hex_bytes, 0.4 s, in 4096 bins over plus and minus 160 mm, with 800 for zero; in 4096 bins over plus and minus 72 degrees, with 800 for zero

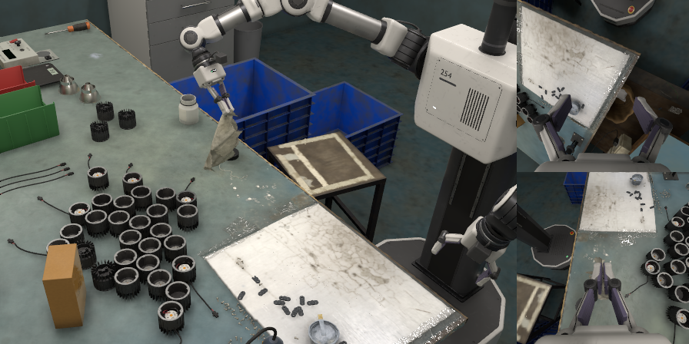R -58 813 1396, 48 71 -52, -74 0 -67, 2. L 451 850 839, -21 94 27, 81 32 -50, 96. Camera 1060, 2 59 80, 100 -4 0

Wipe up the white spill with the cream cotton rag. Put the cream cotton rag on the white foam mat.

7DB82CB15800800800FC1800800800800800800000
